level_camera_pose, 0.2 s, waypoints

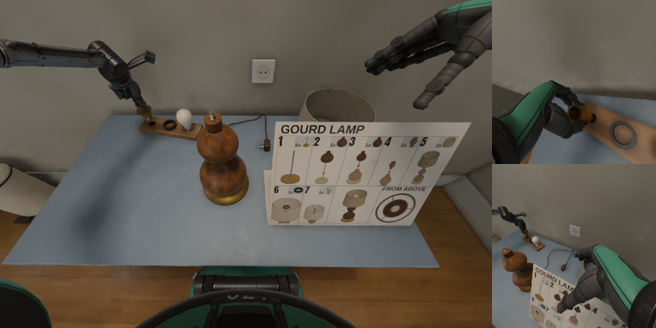R 241 142 262, -57 82 -11, -17 1 99, 96, tips 15 -12 123, 21 106 124, 4 106 125, -13 107 122, -28 104 102. L -401 389 541, 0 100 0, 63 0 -77, 30, tips 15 -21 124, 24 -66 125, 6 -67 126, -10 -42 56, -22 -42 51. Base. Head 0 45. Camera 507, 0 83 56, 100 0 0
R560535315443582489483501599096t500500500i500500500m500500500r500500500l500500500 L400597385500600500563500423030t500500500i500500500m500500500r500500500l500500500 B500500500 E500500

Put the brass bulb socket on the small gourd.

R560536315 L400596385500600500563500423016t501481496i498508498m500509496r500499500l501501500
